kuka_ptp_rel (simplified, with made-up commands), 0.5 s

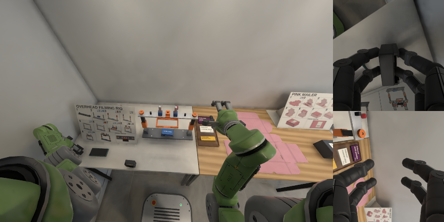R joints -1 -16 33 146 132 131 132, 458 -195 1250, 87 -1 -50, 50 2 87, 45, tips 18 -31 147, 18 31 147, -18 31 147, -18 -30 147. L joints 57 29 29 22 151 96 -26, 374 652 861, 0 0 -100, 50 87 0, 26, tips 19 21 147, 18 -21 146, -18 -18 146, -18 16 146. Torso joints 818. Base. Camera 109 7 1660, 63 4 -77, 7 -100 0

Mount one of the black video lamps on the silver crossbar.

R: PTP_REL {A1 0.07, A2 -0.01, A3 -0.01, A4 0.03, A5 0.06, A6 0.00, A7 -0.01}
R: GRIP(45.6)
L: PTP_REL {A1 -0.01, A2 -3.23, A3 6.08, A4 1.33, A5 -2.47, A6 5.58, A7 -2.44}
L: GRIP(9.0)
L: SET_thumb({thumb_x 0.0, thumb_y -12.0, thumb_z -7.1})
L: SET_index({index_x 0.0, index_y 15.6, index_z -10.4})
L: SET_middle({middle_x 0.0, middle_y 15.3, middle_z -10.4})
L: SET_ring({ring_x 0.0, ring_y -15.0, ring_z -10.3})
